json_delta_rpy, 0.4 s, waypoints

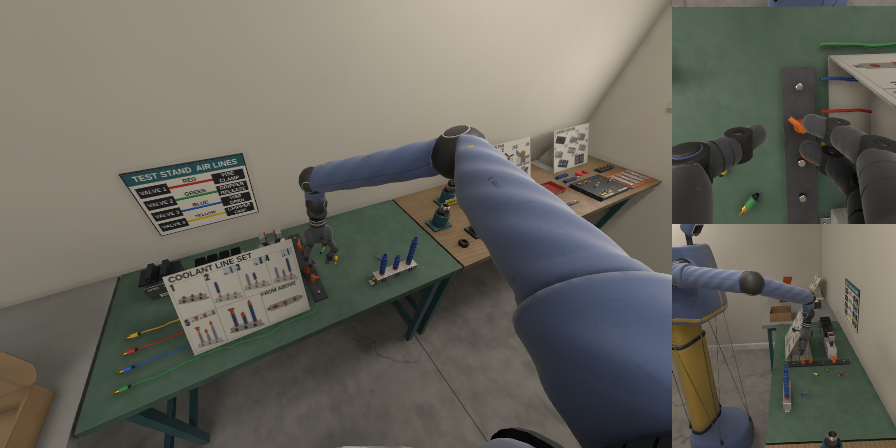R 768 -16 1006, -19 1 -98, -20 98 5, 36, tips 0 -30 176, 15 28 178, -15 28 178. Camera 143 -13 1761, 75 -8 -66, -11 -99 0

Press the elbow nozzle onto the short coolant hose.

{"arm": {"position": {"x": 3.5, "y": 21.0, "z": -38.6}, "rotation": {"roll": -2.3, "pitch": 1.3, "yaw": 5.4}, "thumb": {"thumb_x": 0.0, "thumb_y": 0.5, "thumb_z": -0.2}, "index": {"index_x": 0.0, "index_y": -0.2, "index_z": 0.3}, "middle": {"middle_x": 0.0, "middle_y": -0.1, "middle_z": 0.4}}}
